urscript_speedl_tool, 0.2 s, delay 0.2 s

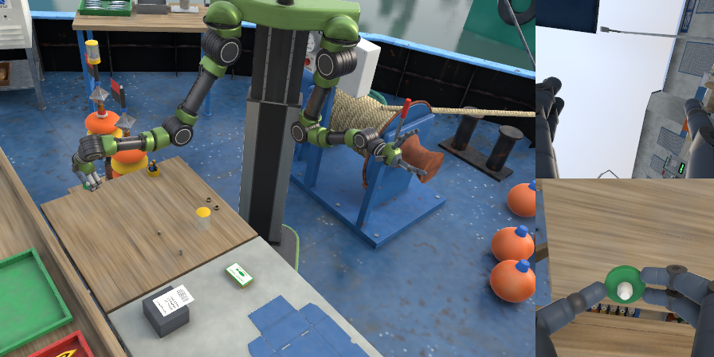R -591 1239 1401, 1 100 -1, 82 -1 -58, 32, tips 0 -26 128, 12 23 130, -12 24 130. L 609 879 1296, 50 -59 -64, 36 81 -46, 126, tips 0 75 145, 12 -74 147, -12 -74 147. Base. Camera 2178, 6 63 78, 100 -10 0

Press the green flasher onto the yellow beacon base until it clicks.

speedl(in_tool([-0.003, -0.002, 0.003, 0.00, 0.00, 0.00]), a=5) # right
rq_move(221) # right
set_thumb([0.000, 0.000, 0.000]) # right
set_index([0.000, 0.000, 0.000]) # right
set_middle([0.000, 0.000, 0.000]) # right
speedl(in_tool([0.004, -0.001, 0.000, 0.00, 0.00, 0.00]), a=5) # left
rq_move(0) # left
set_thumb([0.000, 0.000, 0.000]) # left
set_index([0.000, 0.000, 0.000]) # left
set_middle([0.000, 0.000, 0.000]) # left
set_base([-0.103, 0.270, -0.37])
